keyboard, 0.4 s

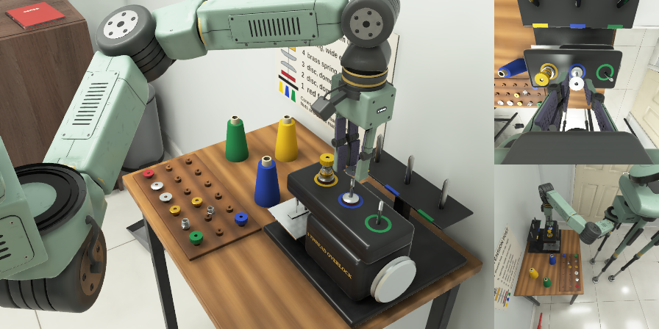R 155 496 666, 0 100 0, 51 0 -86, 25. Base. Camera 715, -2 59 80, 100 3 0

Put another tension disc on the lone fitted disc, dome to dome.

> d1 f5 e1 x6
